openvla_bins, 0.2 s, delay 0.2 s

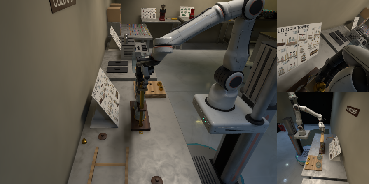R 26 -49 1006, -4 85 53, -41 -49 77, 17, tips 21 45 176, 34 84 178, 9 83 178, -14 61 79, -31 60 72. Base. Camera 840, 3 -85 -53

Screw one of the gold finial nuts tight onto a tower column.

128 128 128 126 198 171 5 128 128 128 128 128 128 128 128 128 128 128 128 128 128 128 128 128 128
